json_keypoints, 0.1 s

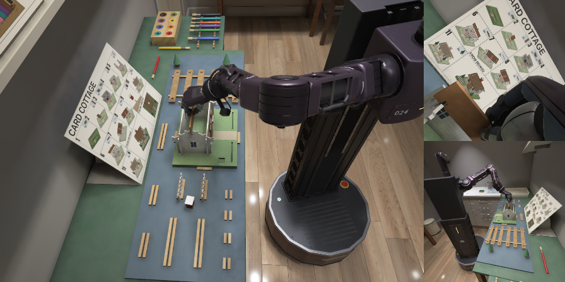R -91 -580 179, -25 -8 -96, -24 -96 14, 0, tips 13 35 104, 20 45 106, 5 45 105, -9 36 47, -18 35 43. Base. Camera 558 -627 877, -60 9 -80, 21 98 -5
{"arm": {"points": [-60.9, -570.2, 294.9, -89.0, -570.4, 177.8, -93.8, -589.6, 180.7], "thumb": [12.9, 35.0, 104.2], "index": [20.2, 45.0, 105.7], "middle": [5.0, 45.3, 104.8], "ring": [-8.7, 35.8, 46.9], "little": [-18.3, 34.8, 42.6]}, "base": [0.0, 0.0, 0.000]}

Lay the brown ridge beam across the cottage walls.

{"arm": {"points": [-60.9, -570.4, 286.3, -89.0, -570.6, 169.2, -93.8, -589.8, 172.1], "thumb": [18.0, 71.1, 81.1], "index": [14.6, 22.9, 93.9], "middle": [4.0, 28.4, 94.3], "ring": [-9.0, 35.3, 46.7], "little": [-18.0, 34.8, 42.5]}, "base": [0.1, 0.0, 0.000]}
